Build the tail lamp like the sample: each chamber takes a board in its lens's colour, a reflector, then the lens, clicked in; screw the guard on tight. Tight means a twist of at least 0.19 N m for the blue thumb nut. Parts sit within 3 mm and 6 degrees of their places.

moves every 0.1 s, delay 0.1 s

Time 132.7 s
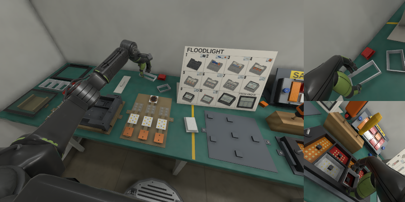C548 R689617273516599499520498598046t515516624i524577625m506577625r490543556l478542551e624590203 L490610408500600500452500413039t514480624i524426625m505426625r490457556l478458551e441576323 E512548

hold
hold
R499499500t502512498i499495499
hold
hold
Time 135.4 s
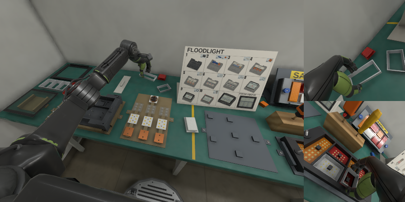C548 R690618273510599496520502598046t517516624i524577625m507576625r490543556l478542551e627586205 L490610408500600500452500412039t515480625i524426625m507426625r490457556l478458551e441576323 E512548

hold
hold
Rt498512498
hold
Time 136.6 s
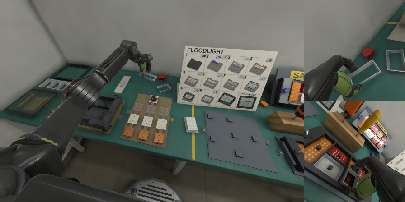C548 R689618273511599496520502598046t516516624i523577626m507577624r490543556l478542551e626587205 L490610408500600500452500413039t515480625i524426625m507426625r490457556l478458551e441575323 E512548

hold
hold
R500495499500500500500t497512498
R499492499
R497492497501500501500
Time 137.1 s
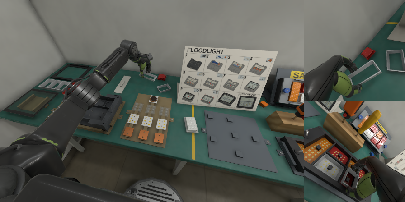C548 R689617273511599496521502598046t516516624i523577626m507577624r490543556l478542551e626587205 L490610408500600500452500413039t515480625i524426625m507426625r490457556l478458551e441575323 E512548

R494494495501500502500
R495496495
Rt502512499i500495499
hold
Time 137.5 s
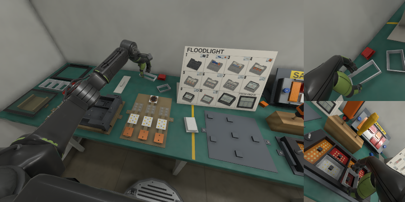C548 R688615272509600497521501598046t513517624i523577626m507578624r490543556l478542551e626587204 L490610408500600500452500413039t515480625i524426625m507426625r490457556l478458551e441576323 E512548

hold
R499499501502503498500
R498500502505506496500
R498500502
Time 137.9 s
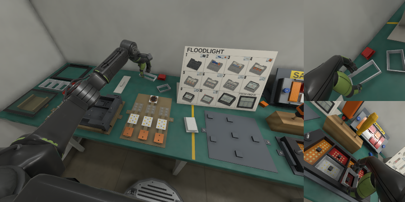C548 R688616272511599499523499597046t514517624i524577625m507578624r490543556l478542551e625588204 L490610408500600500452500412039t515480625i524426625m507426625r490457556l478458551e440576323 E512548

R499499500 Lt500489498
hold
hold
hold
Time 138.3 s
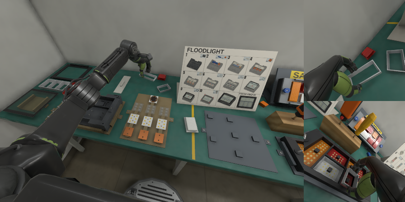C548 R688616273512599501526496597046t514517624i524577625m507578624r490543556l478542551e624590203 L490610408500600500452500412039t515480625i524426625m507425625r490457556l478458551e440576323 E512548

R499501499501500499500t502512498m499494499
R499503499
R499505499
R500504499500500498500
R499502499
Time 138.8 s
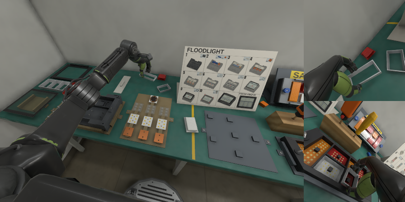C548 R688617273513599502526495597046t515517624i524578625m507577624r490543556l478542551e623591203 L490610408500600500452500413039t515480625i524426625m507425625r490457556l478458551e441576323 E512548

R499499499500500501500
hold
hold
hold
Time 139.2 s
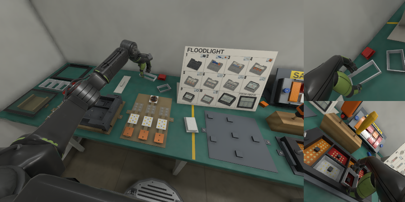C548 R689617273513599501526495597046t515517624i524578625m507577624r490543556l478542551e623591203 L490610408500600500452500413039t515480625i524426625m507425625r490457556l478458551e441575323 E512548

hold
hold
R499498499500499498500
R500498499500498497500
R500499499500498498500
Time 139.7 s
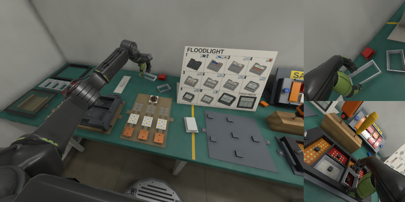C548 R688617273515599501524495597046t516517624i524578625m507577624r490543556l478542551e623591203 L490610408500600500452500413039t515480625i524426625m507425625r490457556l478458551e441575323 E512548

hold
hold
Rt500508499i500496499m500496499
Rt500503500i500499500m500499500
Rt500499500i500501500m500501500
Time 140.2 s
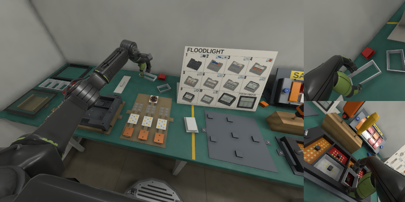C548 R689617273516599502523495597046t516517624i524578625m507577624r490543556l478542551e623591202 L490610408500600500452500412039t515480625i524426625m507425625r490457556l478458551e441575323 E512548

Rt500497500i500503500m500503500
Rt500495500i500505500m500505500
Rt500491500i500506500m500507500r500498504l500498504
Rt500491500i500504500m500504500r500499503l500499503
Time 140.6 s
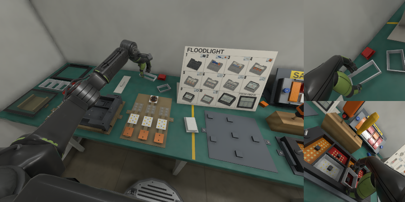C548 R689617273516599501523495597051t515515624i524581625m507581625r490543556l478542551e623591203 L490610408500600500452500412039t515480625i524426625m507425625r490457556l478458551e441575323 E512548

Rt500493500r500498506l501498505
R499497499t500499500r500499504l501500503
R499493499t500501500l500500503
R499489499r500500502l500500502 Lt502489498m499505499
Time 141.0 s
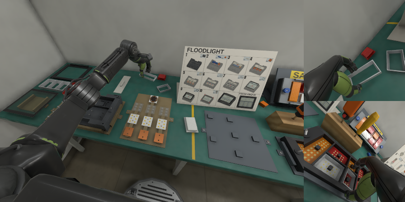C548 R689618273515599502523495597064t515506624i524585625m507585625r490540562l479540556e623592202 L490610408500600500452500413039t515480625i524426625m507425625r490457556l478458551e441576323 E512548

R499484500r500500502
R499482499r500500502l500500502
R499487499r500500502
Rr500500502l501500501
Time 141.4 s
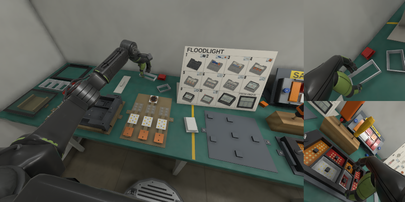C548 R689612273516599502523495597063t515507624i524585625m507585625r490540564l478540558e624589203 L490610408500600500452500413039t516480625i524426625m506426625r490457556l478458551e441575323 E512548

hold
hold
R497498501500500501500t500513500i500488500m500488500l500499500
R496498503500500502500
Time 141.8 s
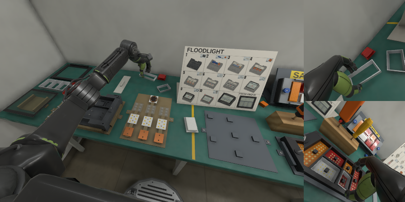C548 R689611273515599502523495597062t515508624i524585625m507585625r490540566l479540559e624589203 L490610408500600500452500412039t516480625i524426625m506426625r490457556l478458551e441576323 E512548

R495498504500500503500t500512500i500488500m500488500 Lt500489498
R494499505500500504500t500510500i500488500m500489500
R493498506500500504500t500509500i500488500m500489500
R493498507499500504500t500509500i500494500m500496500
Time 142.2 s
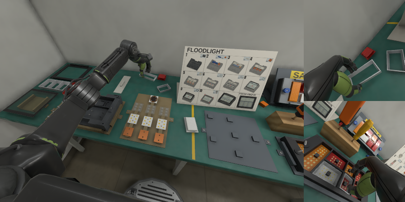C548 R687611275510599501524496597029t515524624i524567626m507568625r490540566l479539559e625588204 L490610408500600500452500413039t515480625i524426625m506425625r490457556l478458551e441576323 E512548

R493500506499500505500t500503500i500496500m500496500
R494502505500500505500t500503500
R497503503500500504500t499500500m499500500
R498503501500500503500t500505499i499496499m499498500r500500499l500500499
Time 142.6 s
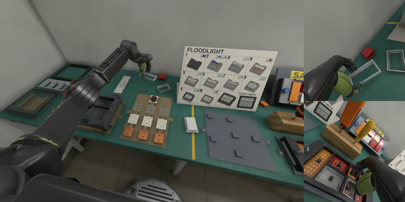C548 R684612278503600500524499597017t516530624i524562626m507562625r490540566l479539559e627586205 L490610408500600500452500413039t515480625i524426625m506425625r490457556l478458551e441576323 E512548

R499503500t500501500i500499500m500499500r499500500l500501500
R499503499500500501500t500505499i500497499m500497499r500500499l500501499
Rt499500500i500501500m501500500r500500501l500500501
Ri500502500
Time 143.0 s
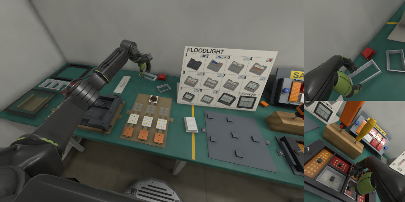C548 R684614278500600500524500597012t515533624i524559625m506561624r490540565l478540559e627586206 L490610408500600500452500413039t515480625i524426625m506425625r490457556l478458551e440576323 E512548

Rt500499501m500501501 Lt499489497m500505499
hold
R499499500
R499501500
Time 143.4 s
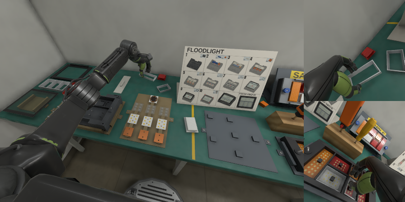C548 R684614278501600500524500597014t515532625i524561625m506562625r490540566l478539560e627586206 L490610408500600500452500413039t514480624i524426625m506425625r490457556l478458551e440576323 E512548

R499503499
R499504499
R499504499
R499504500
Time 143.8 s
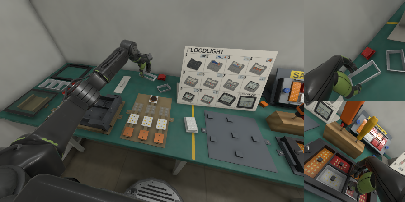C548 R684616278501600500524500597014t515532625i524561625m506562625r490540566l478539560e627587206 L490610408500600500452500412039t514480624i524426625m506425625r490457556l478458551e440576323 E512548

R499504500500500501500 Lt502489498
R499504499
R498503499
hold
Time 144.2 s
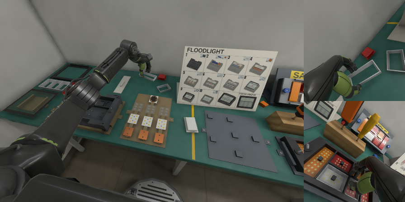C548 R684618278500600500524500597014t515532625i524561625m506562625r490540566l478539560e626587207 L490610408500600500452500413039t515480624i524426625m506425625r490457556l478458551e440576323 E512548

R499498499
hold
hold
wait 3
R499491499
